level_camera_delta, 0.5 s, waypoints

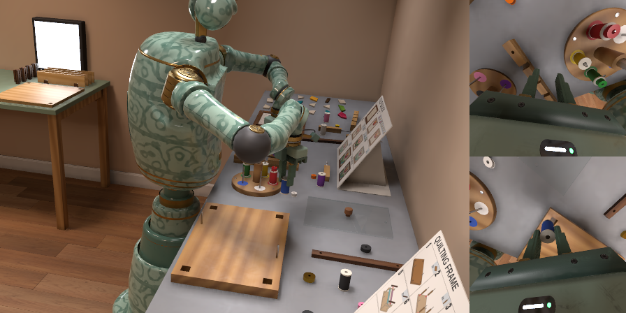R 197 635 1388, 0 100 -1, 59 -1 -80, 27. L 198 668 1758, -1 100 1, -80 0 -60, 33. Base. Camera 778, 2 38 93, 100 -6 0

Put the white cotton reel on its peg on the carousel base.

R500500501500500500495 L500500501500500500500 B488607385
